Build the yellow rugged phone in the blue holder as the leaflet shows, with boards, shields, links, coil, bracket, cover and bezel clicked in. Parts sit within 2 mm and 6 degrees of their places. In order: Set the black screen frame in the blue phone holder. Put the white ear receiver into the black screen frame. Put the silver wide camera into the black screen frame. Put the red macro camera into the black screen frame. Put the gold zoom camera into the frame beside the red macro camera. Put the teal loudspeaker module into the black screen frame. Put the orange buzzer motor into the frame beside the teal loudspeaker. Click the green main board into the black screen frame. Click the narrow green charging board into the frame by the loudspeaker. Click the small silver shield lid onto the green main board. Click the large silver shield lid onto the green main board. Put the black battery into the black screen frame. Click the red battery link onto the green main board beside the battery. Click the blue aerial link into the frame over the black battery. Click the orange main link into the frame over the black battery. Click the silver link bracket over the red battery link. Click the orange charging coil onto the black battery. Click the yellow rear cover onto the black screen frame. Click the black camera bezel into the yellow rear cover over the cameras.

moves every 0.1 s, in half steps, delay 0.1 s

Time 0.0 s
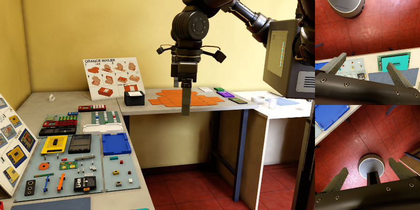C515 R524557551500600500515500599110e567455589 L520551433500600500485500401110e570457402

hold
R500494500 L500494500
R500482500e500482500 L500482500e500482500
R500464500e500464500 L500464500e500464500
R501448502e500450500 L501448502e500450500
R501442502e503446501 L503442501e503448501
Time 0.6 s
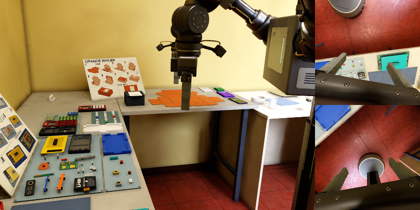C515 R524551551500600500515500599110e567449589 L520545433500600500485500401110e570451403

R501444502e503446501 L501442502e503448501
R500448500e503450501 L500448500e501450502
R500456500e500456500 L500456500e500454500
R500458500e498458501 L500460500e500456500
R500466500e496462501 L500466500e496462498
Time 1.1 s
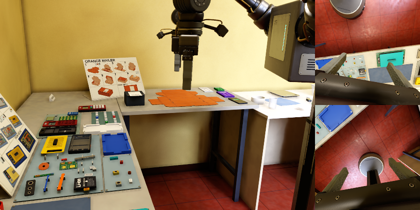C515 R524538551500600500515500599110e568437589 L520532434500600500485500401110e570439403

R500480500e496474501 L500480500e496474498
R500494500
hold
hold
hold
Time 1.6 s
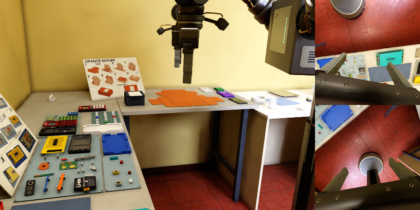C515 R524536551500600500515500599110e567434589 L520530433500600500485500401110e569436402

hold
B502500499
B509500493
B520500483
B532499472
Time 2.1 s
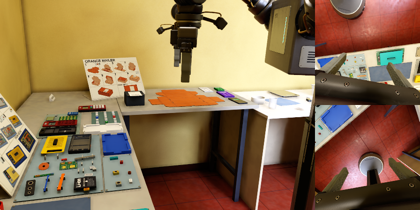C515 R522535554500600500517500599110e565434591 L516529436499600500483500401110e564436405

R490506507 B543499463
R491506508 L488502508 B553498455
B560497450
R501500504 L499500506 B566497444
B569496444
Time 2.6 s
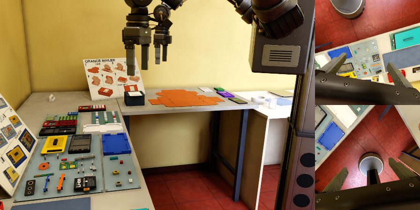C515 R502536581500600500533500594110e551434611 L477530466500600500467500406110e520436427

B569496443
B565496445
B562497450
L504496499 B555497456
B548498461
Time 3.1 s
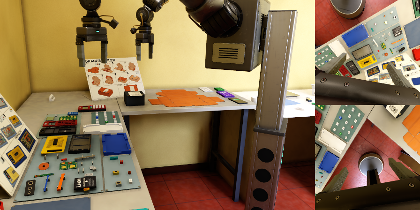C515 R484536617500600500550500587110e538434637 L437530509500600500450500413110e472436462

B536498469
L505498497 B524499480
R505496494 L507496493 B513499490
R504494492 L508496490
hold
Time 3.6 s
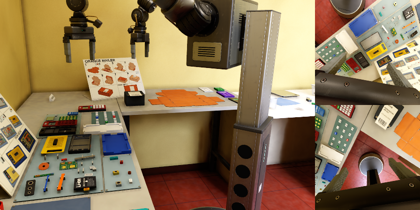C515 R479536630500600500556500583110e535434646 L426530525500600500444500417110e458436476

R503496493
hold
hold
hold
hold
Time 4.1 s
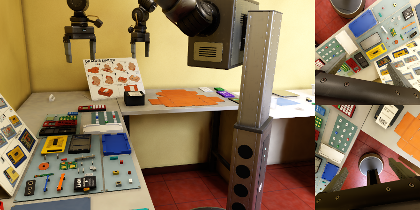C515 R480536630500600500556500583110e535434646 L426530525500600500444500417110e458436475

hold
hold
hold
hold
L498500501
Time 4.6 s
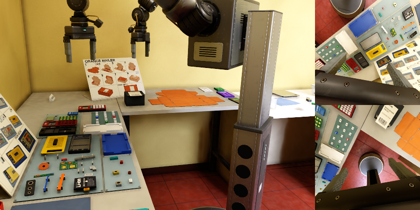C515 R480536629500600500556500583110e535434646 L427530524500600500444500417110e458436476

L498498494
L495494482501502502500
L490490471501502504500
L486488461501502504500
L482488452502504506500e520494465
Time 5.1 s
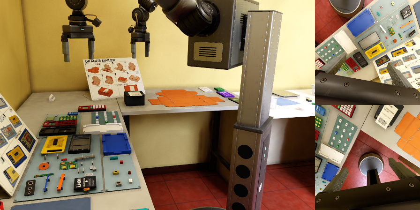C515 R480536629500600500556500583110e535434646 L425528520498600501443499418110e460436471

L480488443502506506500
L481486433501506509500
L484488424501506509500e531504440
L486490415503508508500e536506436
L489496413502510506500e537512434
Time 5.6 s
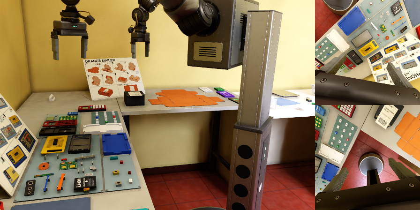C515 R480536630500600500556500583110e535434646 L420525503492600503439497421110e467436458

L493504412503512505500e536524429
L498512412503516505500e537532426
L503522413505518504500e539540425
L511532420505520504500e536548429
L518544430507524503500
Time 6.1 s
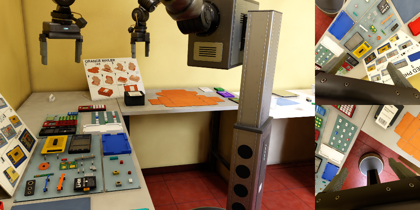C515 R480536629500600500556500583110e535434646 L420529482489599509429498430110e476445440

L520556440507528500500
L522566454507532500500e522574446
L523576470507536500500e513582455
L525584488507540500500e506590462
L526588502507544500500e498594472
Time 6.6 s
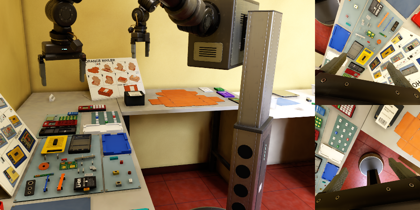C515 R480536629500600500556500583110e535434646 L426546472493598518412502452110e481463427

L527590518507548500500e490598482
L524588535507552500500e479594497
L521586549506556501500e469586511
L518580558504560502500e461578522
L515572565502562503500e458574531
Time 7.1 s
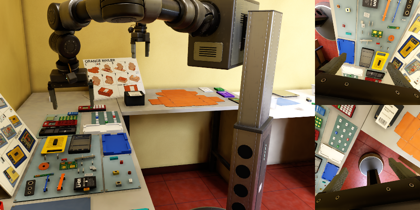C515 R480536629500600500556500583110e535434646 L431567480502597525400503496110e476485427

L513560569502564506500e454564536
L509550569500566507500e450552544
L504540570500566510500e447536551
L499530566498566511500e445522554
L497522563495566511500e449512557
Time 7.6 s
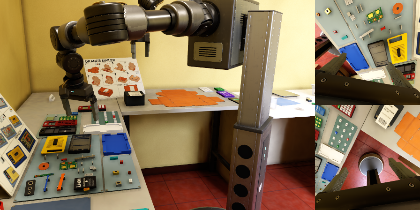C515 R480536629500600500556500583110e535434646 L433579497509597522413497549110e464497438

L491514554493562512500e452508557
L489508548492558513500e455502558
L487502541492554513500e460496554
L483496536492550513500e465486548
L482494527491546511500e468484546
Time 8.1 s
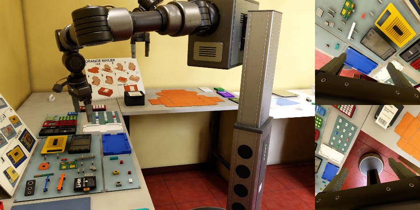C515 R480536630500600500556500583110e535434646 L430581508508599511447495584110e454497451

L481492522491542511500e474480540
L482488517490534510500e477482537
L483488514491528508500e481484532
L487490509493524507500e485484525
L487492506495518506500e489488520
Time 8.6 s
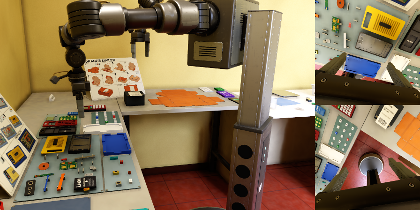C515 R480536630500600500556500583110e535434646 L425579513502600502473499596110e448492459

L492494503495512503500e495492511
L497496502498506501500e496494508
hold
hold
hold
